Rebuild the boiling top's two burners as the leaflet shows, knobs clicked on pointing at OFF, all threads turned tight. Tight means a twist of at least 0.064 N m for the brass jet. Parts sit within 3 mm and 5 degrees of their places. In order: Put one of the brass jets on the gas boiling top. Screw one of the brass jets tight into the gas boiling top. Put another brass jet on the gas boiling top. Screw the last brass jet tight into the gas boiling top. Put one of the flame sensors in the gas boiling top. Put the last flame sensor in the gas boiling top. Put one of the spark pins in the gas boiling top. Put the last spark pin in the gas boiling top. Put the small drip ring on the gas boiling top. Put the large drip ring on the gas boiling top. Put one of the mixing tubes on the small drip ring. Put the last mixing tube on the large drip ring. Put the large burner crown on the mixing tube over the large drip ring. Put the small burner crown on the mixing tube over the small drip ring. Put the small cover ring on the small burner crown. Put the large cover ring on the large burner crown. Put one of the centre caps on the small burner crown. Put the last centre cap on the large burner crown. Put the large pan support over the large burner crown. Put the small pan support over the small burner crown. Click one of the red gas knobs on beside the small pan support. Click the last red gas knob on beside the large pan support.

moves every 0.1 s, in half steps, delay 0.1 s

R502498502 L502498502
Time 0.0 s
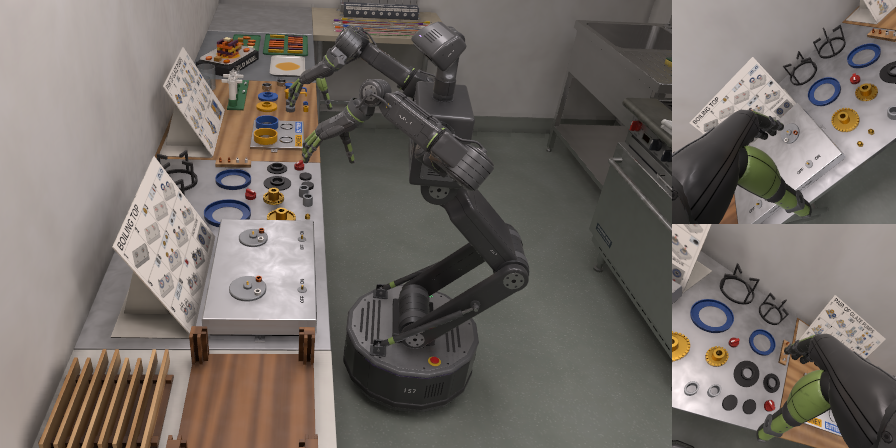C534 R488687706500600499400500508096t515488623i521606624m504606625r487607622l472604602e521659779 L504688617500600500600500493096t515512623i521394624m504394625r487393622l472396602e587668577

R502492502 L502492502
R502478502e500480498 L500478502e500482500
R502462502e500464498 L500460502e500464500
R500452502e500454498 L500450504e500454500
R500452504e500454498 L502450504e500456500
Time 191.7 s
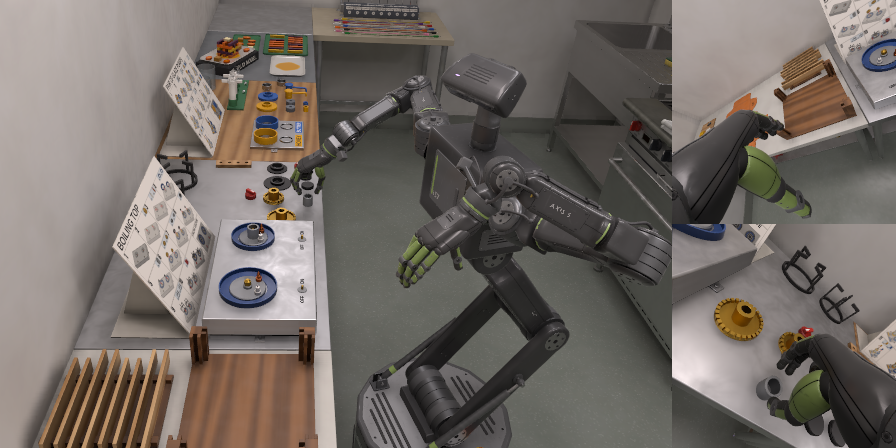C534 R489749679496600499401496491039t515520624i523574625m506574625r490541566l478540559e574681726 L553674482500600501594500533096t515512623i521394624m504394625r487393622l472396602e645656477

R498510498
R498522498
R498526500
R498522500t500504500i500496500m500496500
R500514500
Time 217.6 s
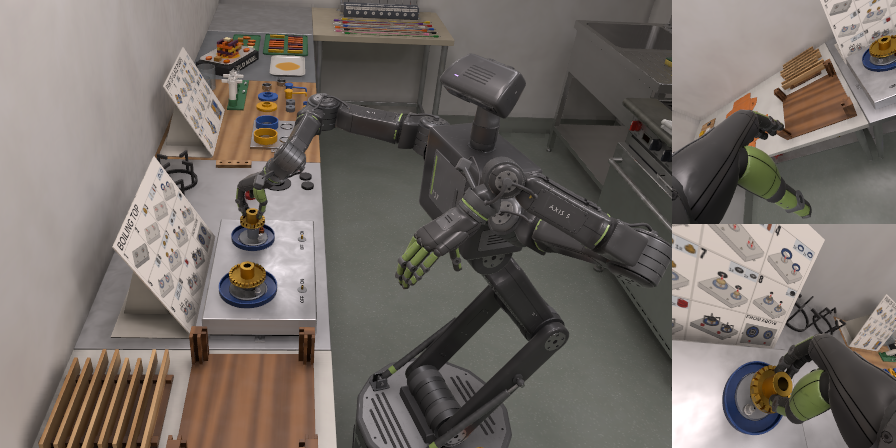C534 R454725604498600501413497549025t514524624i523564625m506564626r490543555l478541551e498676666 L553675482500600501594500533096t515512623i521394624m504394625r487393622l472396602e645656476

hold
hold
R500500502504500500500
R500504500508500499500
R502506500
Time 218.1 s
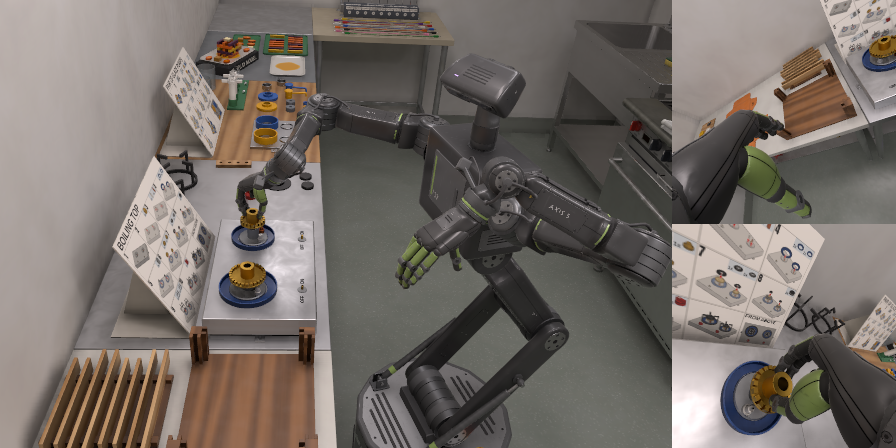C534 R454725605498600503413496549025t514524624i523564625m506564626r490543555l478541551e498676665 L553674482500600501594500533096t515512623i521394624m504394625r487393622l472396602e645656476

R502506502
hold
R502498504
R502496502
hold
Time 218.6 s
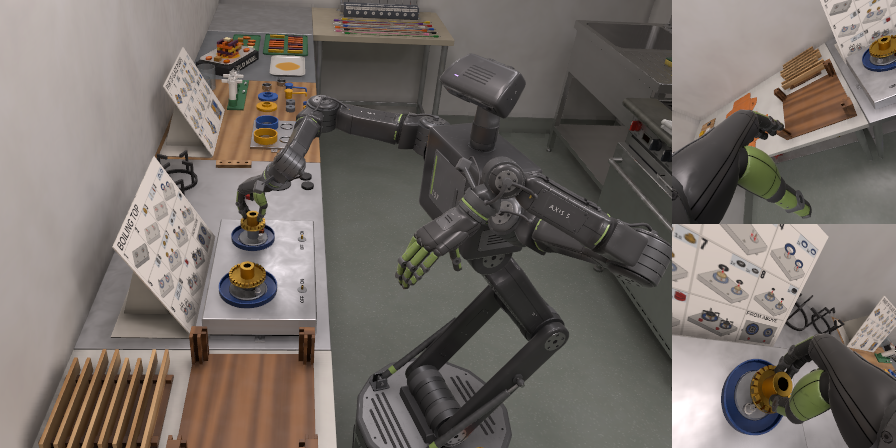C534 R454727605498600505413496549025t514524624i523564625m506564626r490543555l478541551e498677664 L553675482500600501594500533096t515512623i521394624m504394625r487393622l472396602e645656476

hold
R500500502
R500506502t501515496i499493498m500492496
R502508504t500505499i500498499m500497499
Rt500499500i500501500m500501500
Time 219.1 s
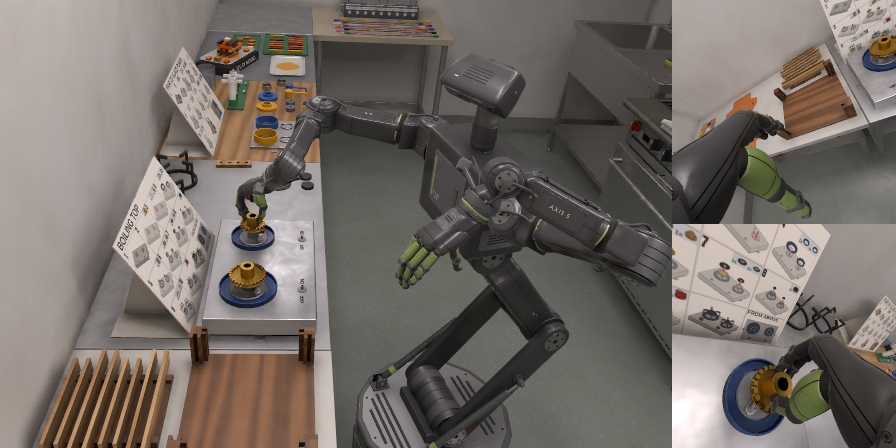C534 R454728605498600505413496549026t514524624i524564625m506564625r490543555l478541551e498677664 L553675482500600501594500533096t515512623i521394624m504394625r487393622l472396602e645656476

R502498502t500497500i500503500m500503500
Rt500495500i500505500m500505500
Rt501494500i500509500m500510499r500498504l500499501
Rt501498500i500507500m500508500l500498505
Rm500504500r500498507l500499504
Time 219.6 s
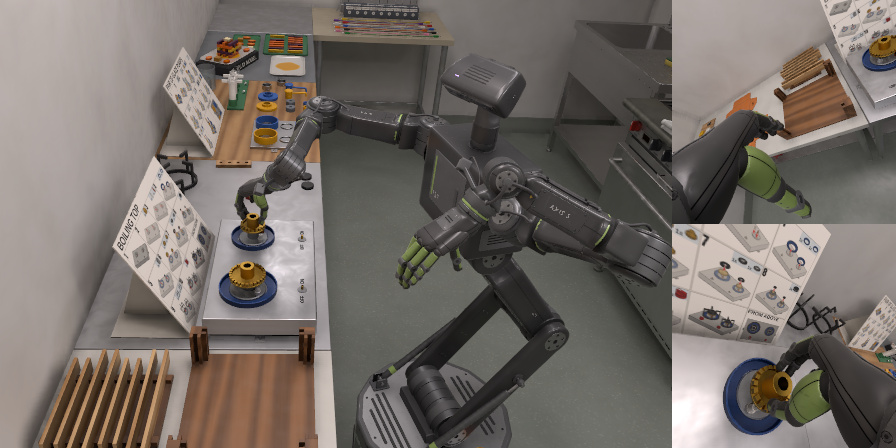C534 R454729605498600505413496549040t514518624i524573625m506573625r490542558l478541551e498677664 L553675482500600501594500533096t515512623i521394624m504394625r487393622l472396602e645656476

R500496504r500500504l501499506
R500482502r500500502
R503466506t500495500i500506500m501506500r500500502l501500504
R509464527t500494500l500500502
R514474557498500500500r500500502
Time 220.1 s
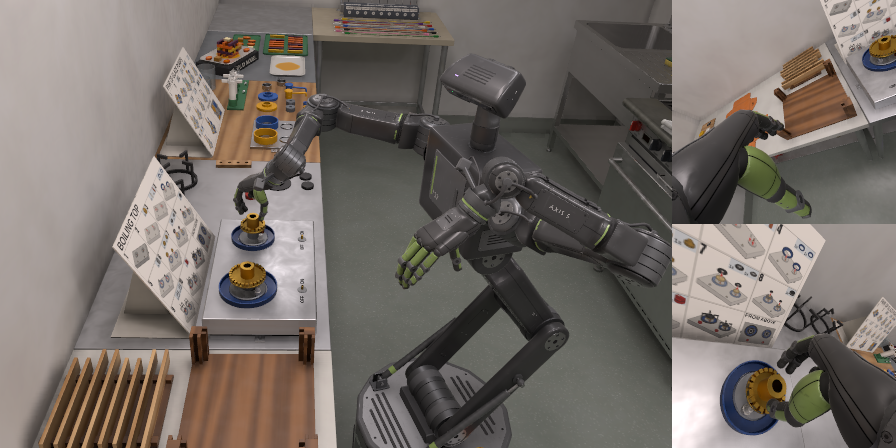C534 R454724605498600505413496549047t515516624i524578625m506578626r490541564l479539559e498676664 L553675482500600501594500533096t515512623i521394624m504394625r487393622l472396602e645656476

R517484583496500498500r500500502
R517488599
R516494607498500498500r500499501
R514500607
R512506607498500498500
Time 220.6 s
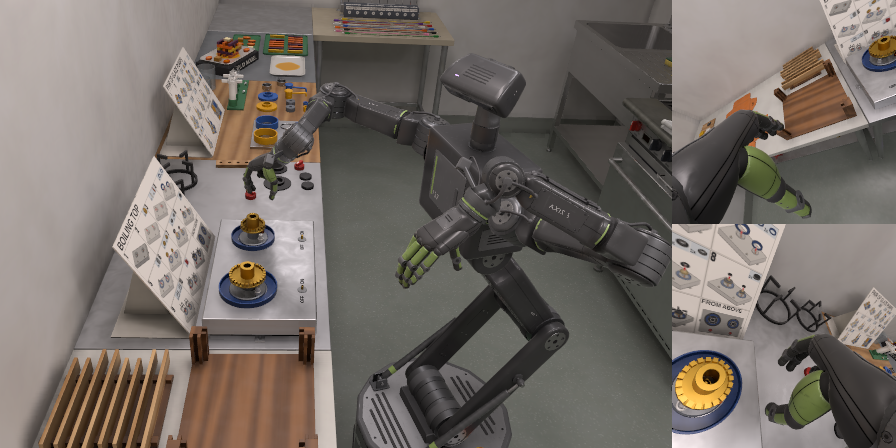C534 R458721629499600502413498549053t515513624i524580625m507581626r490540566l479539559e506675685 L553674482500600501594500533096t515512623i521394624m504394625r487393622l472396602e645656476

R510508606
R510512606
R508516606
R506520604498500498500
R505522602
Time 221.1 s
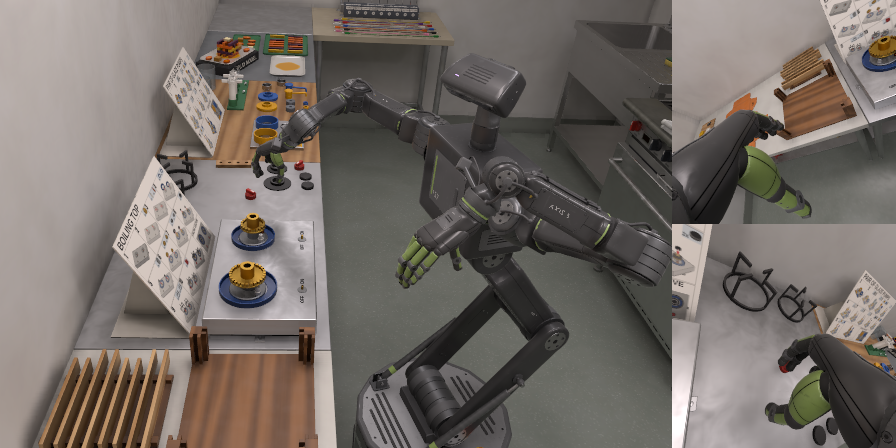C534 R460725657499600501413499549053t515513624i524580625m507581626r490540566l479539559e523679707 L553674482500600501594500533096t515512623i521394624m504394625r487393622l472396602e645656476

R503524602
R501526602
R501528600
R499530601
R499532601498500500500
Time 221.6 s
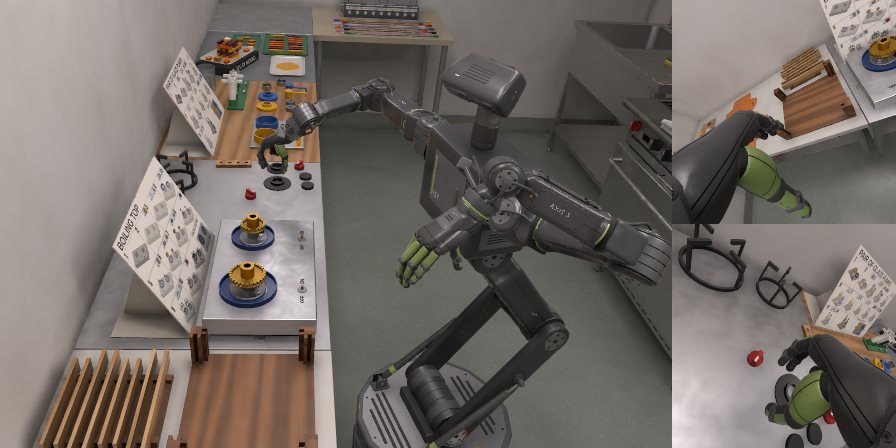C534 R461732685500600501413500549053t515513624i524580625m507581626r490540566l479539559e542682719 L553674482500600501594500533096t515512623i521394624m504394625r487393622l472396602e645656476

R499534599
R497534597
R495536597
R495538597e521506504
R495538595e512506501
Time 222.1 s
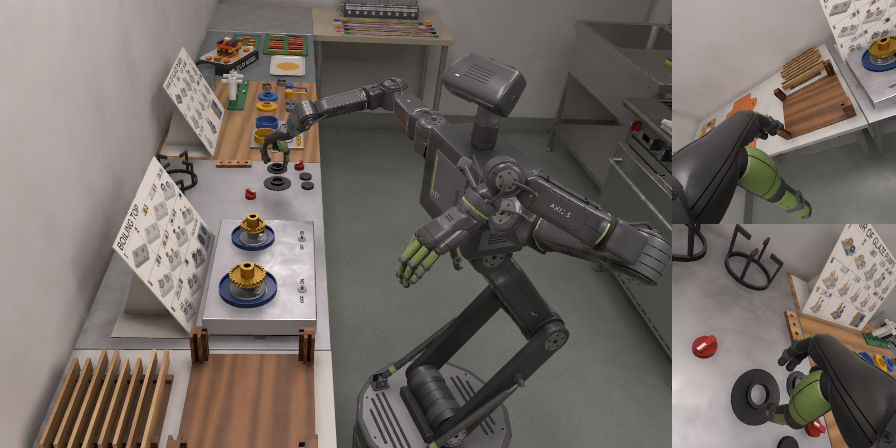C534 R460742712500600500413500549053t515513624i524580625m507581626r490540566l479539559e554682723 L553674482500600501594500533096t515512623i521394624m504394625r487393622l472396602e645656476

R494538591e504504500
R495534583e496500496
R495530567e492500497
R495518545e491500495
R498508520e496500496
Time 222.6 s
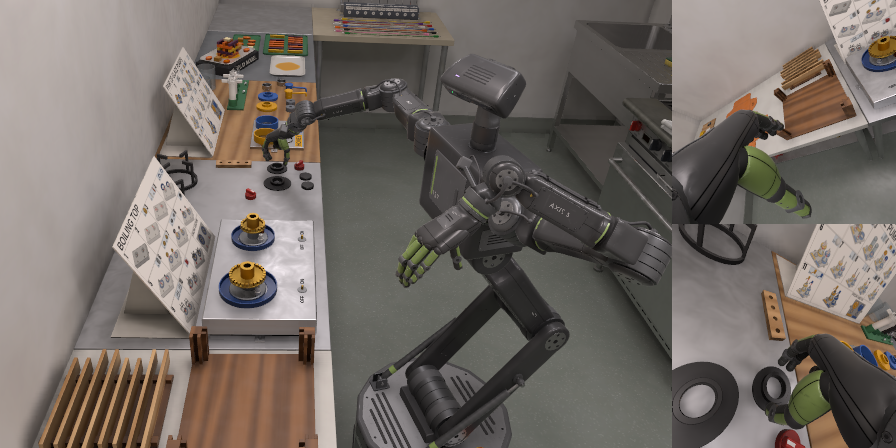C534 R459752734500600500413500549053t515513624i524580625m507581626r490540566l479539559e554683724 L553674483500600500594500533096t515512623i521394624m504394625r487393622l472396602e645656477

Re500502500
hold
hold
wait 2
R500498496
R497498494
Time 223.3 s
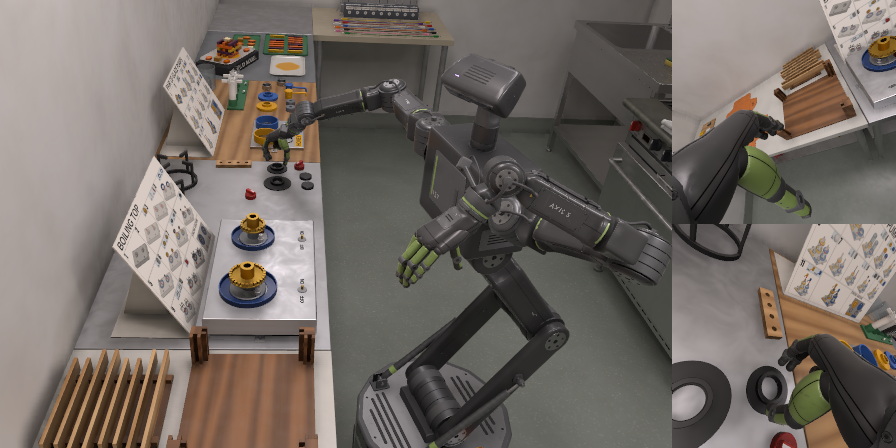C534 R459752736500600500413500549053t515513624i524580625m507581626r490540566l479539559e554683723 L553674483500600500594500533096t515512623i521394624m504394625r487393622l472396602e645656477

hold
R500498498
hold
hold
R502508500
R502516500
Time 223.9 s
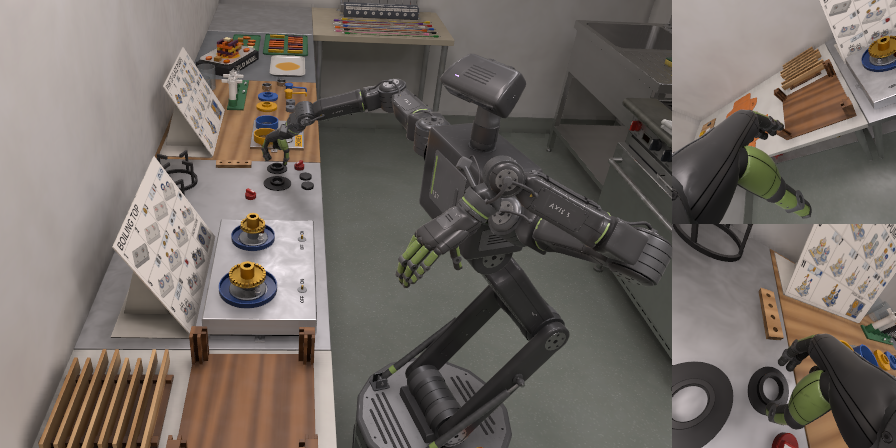C534 R458753735500600500413500549053t515513624i524580625m507581626r490540566l479539559e554683723 L553674483500600500594500533096t515512623i521394624m504394625r487393622l472396602e645656477

R500520500500500498500
R500518498t500505500i500495500m500495500
R500512498
R500506498t500505500i500495500m500495500
Rt500499500i500495500m500495500
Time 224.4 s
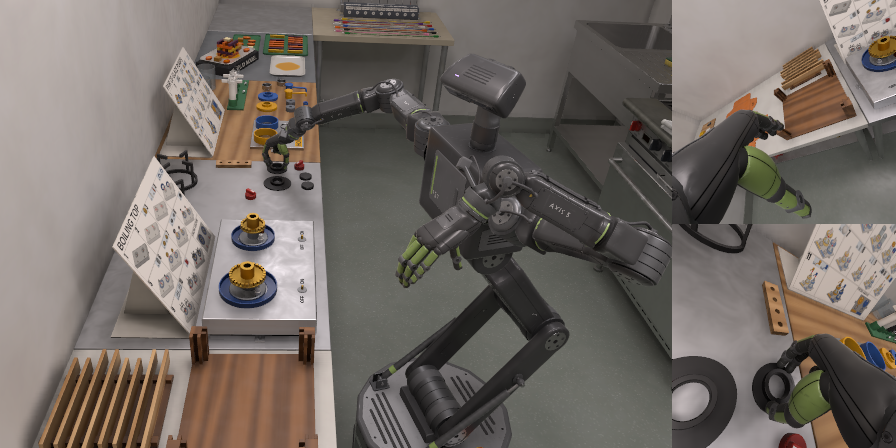C534 R458757736500600500413501549047t515515624i524576625m507577625r490540566l479539559e552684723 L553674482500600500594500533096t515512623i521394624m504394625r487393622l472396602e645656477

Ri500495500m500495500
Ri500495500m500495500
Rt501505500i499500500m500499500
Rt501513499i500499500m500498499r500500498l500500498
Rt502520497i499496499m499495498r500500497l501500497
